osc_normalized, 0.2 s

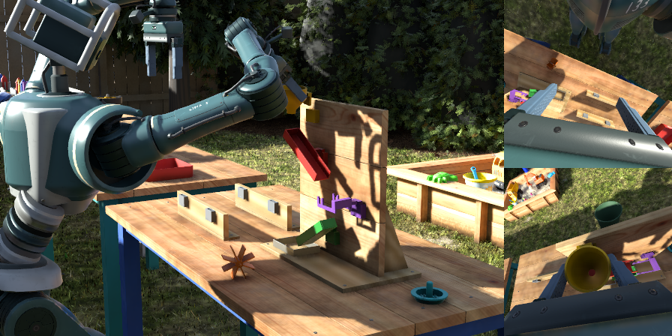R 559 -170 417, 72 -5 -70, -18 -98 -12, 71. L 298 3 471, 0 1 -100, 0 100 1, 110. Base. Camera -635 -1580 594, 59 78 -19, 80 -60 -1

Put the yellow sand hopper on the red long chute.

[0.034, 0.002, -0.031, 0.000, 0.000, 0.000, -0.11, 0.000, 0.000, 0.000, 0.000, 0.000, 0.000, -1.00, 0.000, 0.000, 0.000]
